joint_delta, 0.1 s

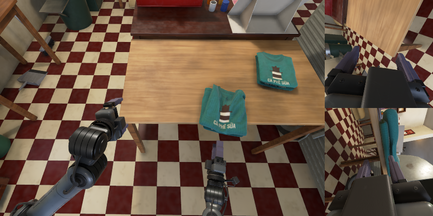R joints -16 27 -45 101 58 5 -70, 429 -232 763, 99 -14 0, 0 0 100, 46. L joints 8 29 -33 141 36 -91 -72, 461 179 957, 73 -6 -69, -68 -18 -71, 92. Torso joints 356. Base. Head 5 62. Camera 224 5 1471, 47 4 -88, 8 -100 0

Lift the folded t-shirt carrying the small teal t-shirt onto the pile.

R503499501498498498500500 B500500500
